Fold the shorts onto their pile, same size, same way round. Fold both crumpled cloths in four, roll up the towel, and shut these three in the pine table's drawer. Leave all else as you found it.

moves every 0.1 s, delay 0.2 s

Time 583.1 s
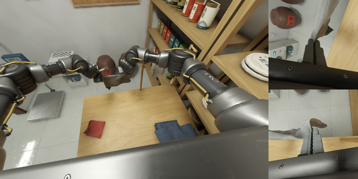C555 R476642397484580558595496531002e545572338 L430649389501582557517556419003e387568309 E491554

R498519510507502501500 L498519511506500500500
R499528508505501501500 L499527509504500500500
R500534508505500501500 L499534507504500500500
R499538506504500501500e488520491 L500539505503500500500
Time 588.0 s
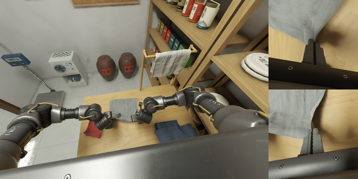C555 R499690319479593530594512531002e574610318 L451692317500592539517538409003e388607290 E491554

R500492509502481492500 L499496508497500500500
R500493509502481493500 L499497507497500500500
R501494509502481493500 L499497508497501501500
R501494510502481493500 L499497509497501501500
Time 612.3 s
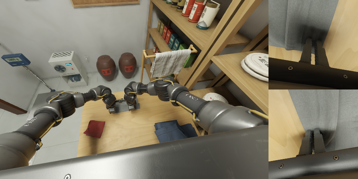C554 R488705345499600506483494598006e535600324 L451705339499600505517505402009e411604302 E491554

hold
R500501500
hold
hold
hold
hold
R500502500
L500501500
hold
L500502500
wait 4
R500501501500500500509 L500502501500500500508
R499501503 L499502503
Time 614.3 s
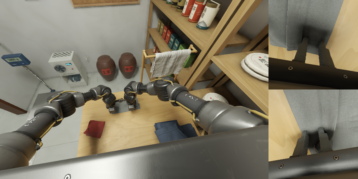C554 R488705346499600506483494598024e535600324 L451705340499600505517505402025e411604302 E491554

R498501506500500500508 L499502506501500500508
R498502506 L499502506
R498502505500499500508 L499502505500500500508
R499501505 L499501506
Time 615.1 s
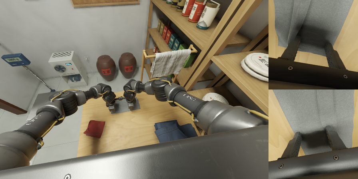C555 R487705350499600505483495598057e531600323 L450705343499600505517505402058e413603304 E491554

R498501505500500500508 L499502505501500500508
R499502506 L499502506
R499502505501500500508 L500502506500500500508
R499501506 L500501506
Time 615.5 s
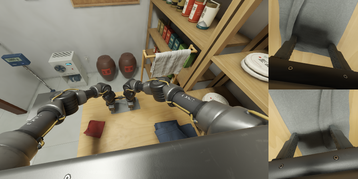C554 R487705352499600505483495598073e529599322 L450705345499600505517505402074e415603304 E491554

R499502506501500500508 L500501506500500500509
R499502507 L499501507
R498502506500500500508 L499502506501500500508
R498501506 L499501506
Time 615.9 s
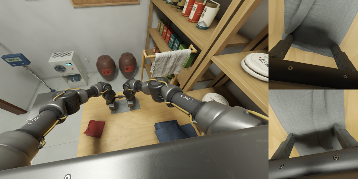C554 R486705354499600505483495598089e526599321 L449705348499600504517505402090e417602305 E491554

R498501505501500500509 L499501506501500500508
R499502506 L499501507
R499502505 L499502505501500500497
hold
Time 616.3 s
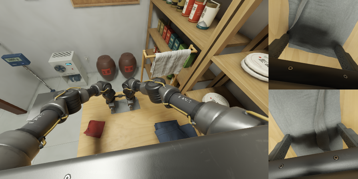C554 R486705356500600505483495598106e524599320 L449704349499600505517505402107e418602305 E491554

hold
hold
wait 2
R500498501500500500497 L500502501500500500503
R499495502501500500495
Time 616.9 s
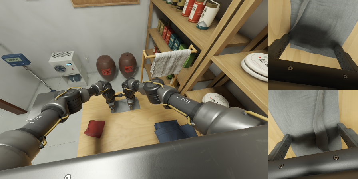C554 R486705356500600505483495598106e521599319 L449704350499600505517505402104e419602306 E491554

R499489502
R500486501501500501483 L500501501
R501486500 L500501500501500500497
R503490499499500500476
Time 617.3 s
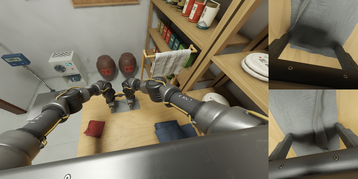C555 R486702356500600506483494598095e524598320 L449705350499600504517504402107e420602306 E491554

R504494498 L500501500501500500490
R507495498498500500473
R509497497 L500501500501500500510
R511497496498499500473
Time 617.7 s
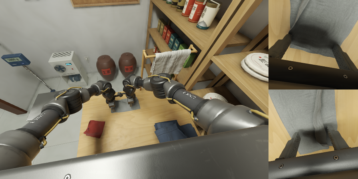C555 R487698356499600505483495598057e529595324 L449705350499600505517505402096e419602306 E491554

R510499494
R509499494499500500483
R507503493
R506507493499500500497
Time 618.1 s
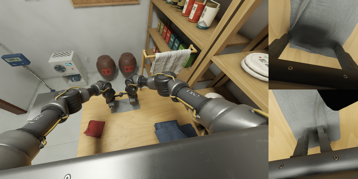C555 R491698354499600503482497598013e536595327 L449704350499600505517505402106e419602305 E491554

R503509494
R502508496
R500505498
hold
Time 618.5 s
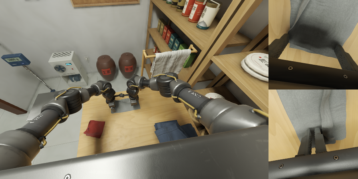C555 R492700352499600502482498598009e538597326 L449704350499600505517505402106e419602306 E491554

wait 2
R501501500
R502503500
R504505501
R505506502
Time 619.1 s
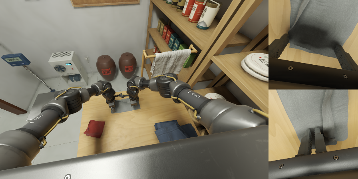C555 R493701352499600502482498598009e537597326 L449704350499600505517505402106e419602306 E491554

R506506502
R505506502500501499500
R504505502
R502504502
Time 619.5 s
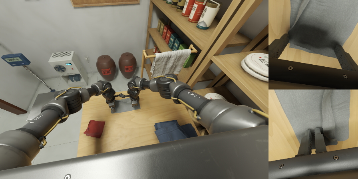C555 R494703352499600502482498598009e538598325 L449704350499600505517505402106e419602306 E491554

hold
hold
hold
hold
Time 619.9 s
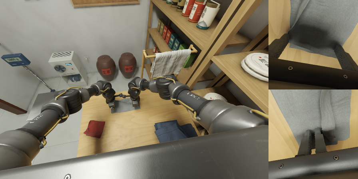C555 R496705353500600502483498599009e537599325 L449704350499600505517505402106e419602306 E491554

R500501500
hold
R500502500
hold
R500502499
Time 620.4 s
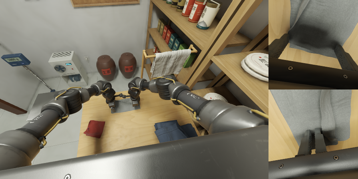C555 R496705353500600502483498599009e537599325 L449704350499600505517505402106e419602306 E491554

hold
hold
R500501500
hold
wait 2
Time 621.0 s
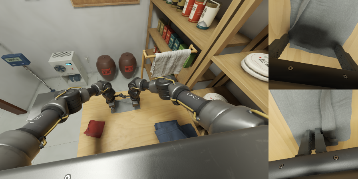C555 R495705353500600502483498599009e537599324 L449704350499600505517505402106e419602306 E491554

R500501500500500500507
R500501501
R500501503500500500515
R500501504
R499501505500500500507
R499501505
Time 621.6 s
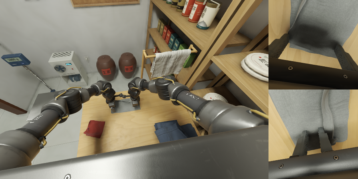C555 R495705354500600502483498599024e536599324 L449704350499600505517505402106e419602306 E491554

R499501505500500500507
R500501505
R500501505500500500508
R500501506
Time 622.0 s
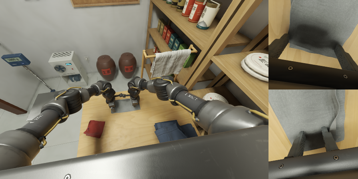C555 R495705355500600501483499599038e534599324 L449704350499600505517505402106e419602306 E491554

R499501505500500500507
R499501506
R499501505501500500508
R499501506
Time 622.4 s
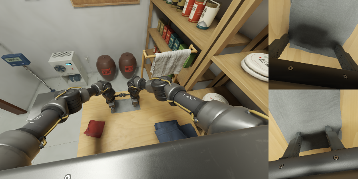C555 R495705357500600501483499599053e530599322 L449704350499600505517505402106e419602306 E491554

R500501505500500500507
R500501506500500500500
R499501505500500500508
R499501505
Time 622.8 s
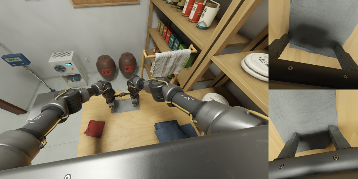C555 R494705359500600501483499599068e528599322 L449704350499600505517505402106e419602306 E491554

R499502504
R500501504
hold
hold
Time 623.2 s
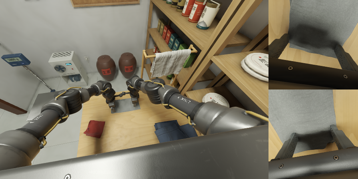C554 R494705361500600501483499599076e521600318 L449704350499600505517505402106e419602306 E491554

hold
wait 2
R499501500 L498502499
R497501499 L497502497
R494501496 L494502495
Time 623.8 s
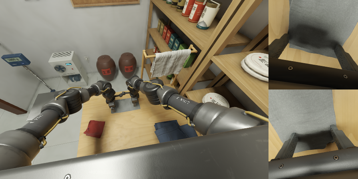C554 R494705361500600501483499599076e521600318 L449704350499600505517505402106e419602306 E491554

R492501493 L492502492
R490501490 L489502490
R488501488 L488502488
R487501487e505505499 L487502487500500501497
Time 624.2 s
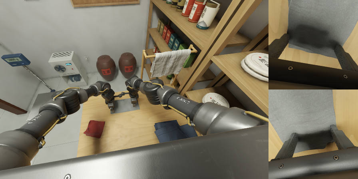C555 R492705359500600502483498599076e522599319 L447704348499600505517505402106e414602304 E491554

R487501487 L487502487
R489501489 L488502488
R490501491 L490501490
R492501493 L493501493
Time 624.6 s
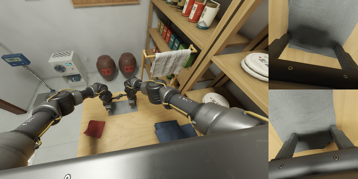C555 R488705355500600502483498599076e524600319 L443704344499600505517505402105e409602303 E491554

R494502495 L495501495
R497501497
hold
hold
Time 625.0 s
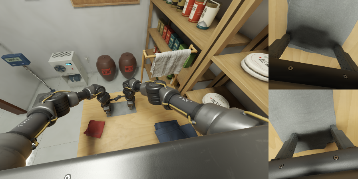C555 R486705352500600502483498599076e523601318 L440704342499600505517505402103e405603301 E491554

hold
R499497500500500500497 L499498500501500500497
R499492500500500500495 L499493500501500500491
R500485500 L499487500
